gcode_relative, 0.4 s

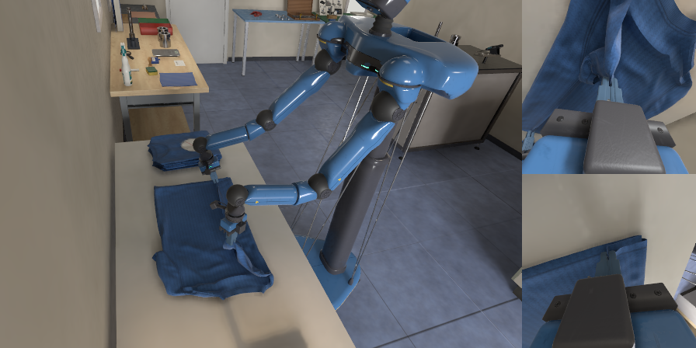R 553 -251 23, -31 -1 -95, -95 0 31, 3. L 600 214 97, 5 0 -100, 85 53 5, 3. Base. Camera 861 1024 1061, -32 -74 -60, -94 32 10

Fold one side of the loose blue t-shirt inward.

T1 G91 G1 X0.0 Y0.0 Z0.0 A0.0 B0.0 C0.0 S0.0
T2 G91 G1 X29.6 Y1.1 Z-42.1 A-0.2 B2.2 C5.0 S0.0
